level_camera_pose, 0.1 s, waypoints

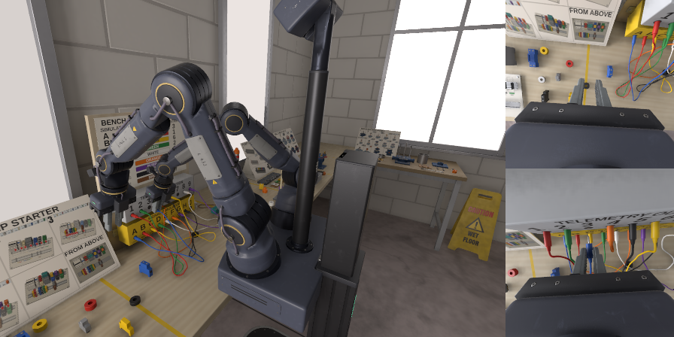R -380 499 920, -32 93 18, 51 0 86, 11. L -408 416 659, -23 96 13, 51 0 86, 21. Base. Camera 679, 1 32 95, 100 -4 0
R405625480468593518551500586011 L398604415477596513551500586021 B500500500

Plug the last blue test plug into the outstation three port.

R403625482468593518551500586000 L398604415477596514551500586021
